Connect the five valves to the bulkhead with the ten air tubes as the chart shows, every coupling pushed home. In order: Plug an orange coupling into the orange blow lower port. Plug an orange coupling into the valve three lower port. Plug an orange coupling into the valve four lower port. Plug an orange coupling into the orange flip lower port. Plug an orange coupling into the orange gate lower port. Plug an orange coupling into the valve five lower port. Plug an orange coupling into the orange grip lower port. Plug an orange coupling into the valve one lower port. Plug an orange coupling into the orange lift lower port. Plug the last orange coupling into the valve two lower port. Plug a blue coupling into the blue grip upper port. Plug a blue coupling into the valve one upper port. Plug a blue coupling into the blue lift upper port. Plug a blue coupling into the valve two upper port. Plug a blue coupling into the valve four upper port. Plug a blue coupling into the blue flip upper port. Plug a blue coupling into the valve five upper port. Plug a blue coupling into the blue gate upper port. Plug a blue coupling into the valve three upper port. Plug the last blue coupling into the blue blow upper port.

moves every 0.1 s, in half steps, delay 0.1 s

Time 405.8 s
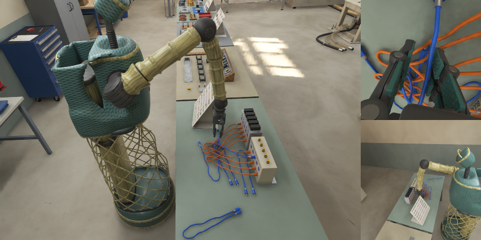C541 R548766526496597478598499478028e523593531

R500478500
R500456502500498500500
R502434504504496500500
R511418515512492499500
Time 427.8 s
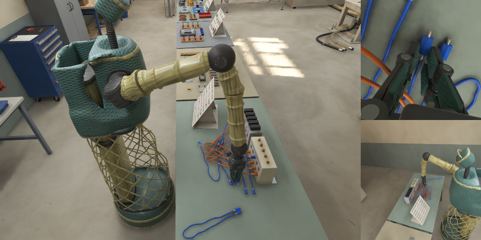C541 R563770444502600493402500478015e532596468

R466386490500488502500e444396493
R463374488500486502500e432388493
R461372486500484502500e424388498
R459370484500484502500e416390504
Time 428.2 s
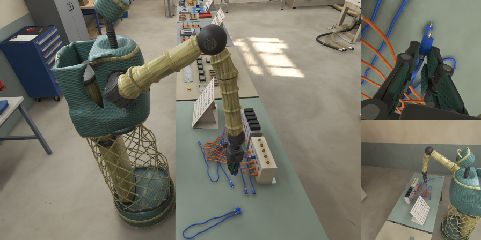C541 R556745442503600493405500469015e518572466

R459370486500484502500e410394507
R459368486500484502500e403398509
R459370486500484502500e397404511
R459370486500484502500e391412513
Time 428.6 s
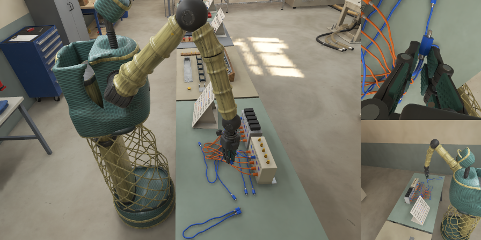C541 R547717438504600493409500457015e496549467

R459370484500484502500
R459370484500484502500
R459370486500484502500
R461370486500484502500
